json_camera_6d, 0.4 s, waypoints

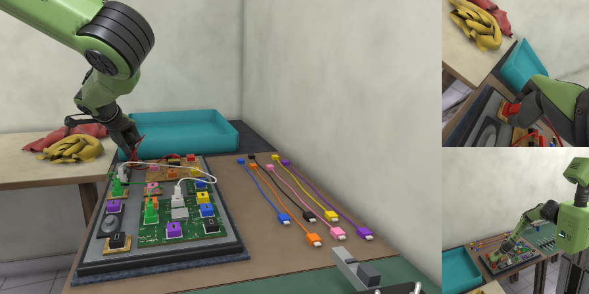R -261 21 863, 33 87 36, -10 -35 93, 13, tips 14 28 125, 15 67 126, 7 44 70, -10 41 62. Base. Camera 359, -1 -95 -32
{"arm": {"position": [-0.261, 0.021, 0.863], "rotation": [-0.938, 0.346, 0.030, -0.098, -0.348, 0.932], "gripper": 0.013, "thumb": [0.014, 0.028, 0.125], "index": [0.015, 0.067, 0.126], "middle": [0.007, 0.044, 0.070], "ring": [-0.010, 0.041, 0.062]}, "base": [0.000, 0.000, 0.000]}

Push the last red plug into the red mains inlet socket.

{"arm": {"position": [-0.258, 0.014, 0.864], "rotation": [-0.948, 0.319, -0.016, -0.136, -0.357, 0.924], "gripper": 0.013, "thumb": [0.014, 0.029, 0.125], "index": [0.015, 0.066, 0.125], "middle": [0.007, 0.044, 0.072], "ring": [-0.010, 0.040, 0.066]}, "base": [0.000, 0.000, 0.001]}
